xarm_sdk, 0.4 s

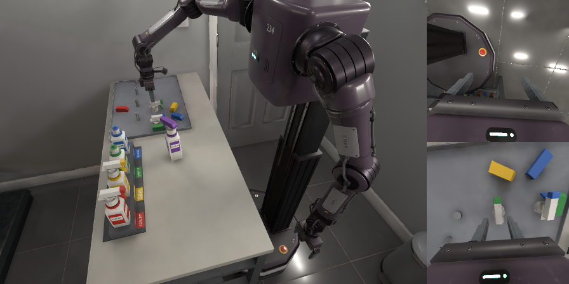R 469 -524 935, 0 1 -100, 3 100 1, 42. L -59 280 569, -1 0 -100, 0 100 0, 110. Base. Camera 453 595 1625, -20 -70 -69, -96 28 0
right.set_servo_cartesian([468.7, -524.1, 935.0, 179.7, -0.1, 178.1])
right.set_gripper_position(323)
left.set_servo_cartesian([-58.8, 279.9, 568.5, -179.9, -0.7, 180.0])
left.set_gripper_position(850)
base.move(0.0, 0.0, 0.0)

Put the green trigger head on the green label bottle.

right.set_servo_cartesian([469.4, -521.7, 935.6, 179.7, -0.1, 178.1])
left.set_servo_cartesian([-58.8, 279.7, 568.6, -179.8, -0.7, 180.0])
